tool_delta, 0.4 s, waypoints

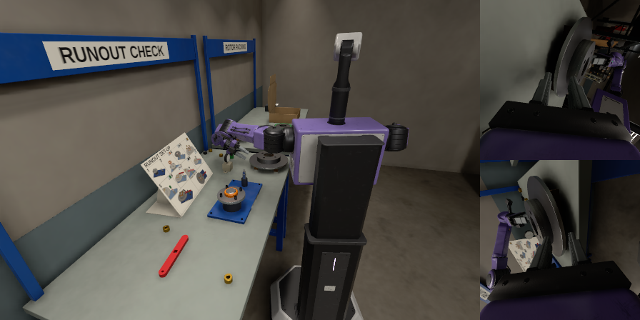R 306 643 1330, -85 50 19, 48 87 -12, 34. L 10 642 1402, 84 50 -20, 48 -87 -12, 34. Base. Camera 1551, -2 43 90, 100 4 0

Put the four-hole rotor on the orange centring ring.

R502502546499500499500 L501497542500501500500 B500500500
